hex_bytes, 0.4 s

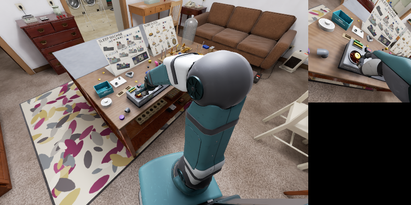R -49 562 498, 5 99 -13, -38 14 92, 0, tips 32 78 95, 29 109 122, 5 40 64. Base. Head -13 51. Camera 652, 0 77 63, 100 0 0

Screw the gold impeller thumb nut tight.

8878F270974C74B6DAFFF8008008007FA8157F9800800800800800800800800
